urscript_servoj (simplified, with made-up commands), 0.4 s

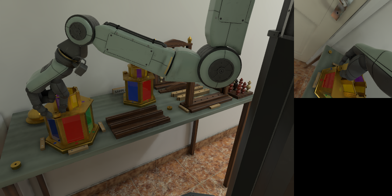R joints -4 -3 114 1 -72 -22, 551 45 155, 8 -19 -98, 93 37 0, 5, tips 11 38 148, 28 72 150, 8 52 85, -13 50 75. Torso joints 753. Base. Camera 201 469 423, 14 -89 -43, -99 -15 -1
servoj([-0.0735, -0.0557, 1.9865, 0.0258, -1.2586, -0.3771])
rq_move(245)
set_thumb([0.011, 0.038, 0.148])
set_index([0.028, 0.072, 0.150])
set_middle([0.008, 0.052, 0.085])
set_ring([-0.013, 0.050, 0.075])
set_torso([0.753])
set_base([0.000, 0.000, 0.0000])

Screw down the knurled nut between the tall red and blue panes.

servoj([-0.0743, -0.0561, 1.9863, 0.0249, -1.2574, -0.3754])
rq_move(239)
set_thumb([0.019, 0.034, 0.148])
set_index([0.021, 0.074, 0.150])
set_base([0.000, 0.000, 0.0003])
